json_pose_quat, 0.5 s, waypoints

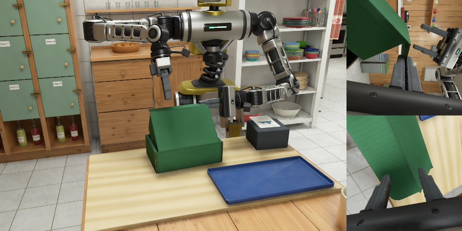R 420 -249 1004, 34 10 -94, 94 -3 33, 48. L 389 -124 956, 16 -99 0, -21 -3 98, 2. Base. Camera 1385 -342 1302, -93 11 -36, 12 99 -3
{"right": {"position": [0.420, -0.249, 1.004], "rotation": [0.084, 0.701, 0.691, 0.156], "gripper": 0.048}, "left": {"position": [0.389, -0.124, 0.956], "rotation": [0.695, 0.706, -0.019, 0.135], "gripper": 0.002}, "base": [0.000, 0.000, 0.000]}

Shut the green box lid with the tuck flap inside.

{"right": {"position": [0.416, -0.186, 0.961], "rotation": [0.096, 0.641, 0.753, 0.114]}, "left": {"position": [0.390, -0.123, 0.936], "rotation": [0.653, 0.691, -0.153, 0.268], "gripper": 0.000}}
